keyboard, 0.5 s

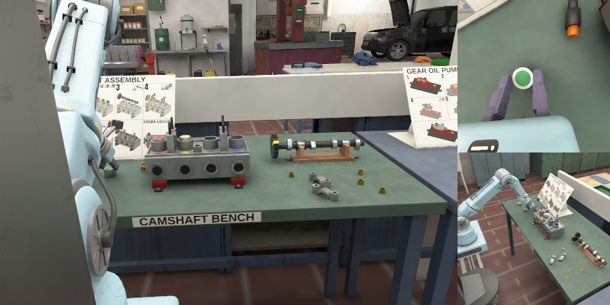R -343 359 900, 12 79 61, 98 1 -21, 33. Base. Camera 395, -1 34 94, 100 2 0

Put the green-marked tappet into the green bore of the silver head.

> d6 r30 s1 e1 x10
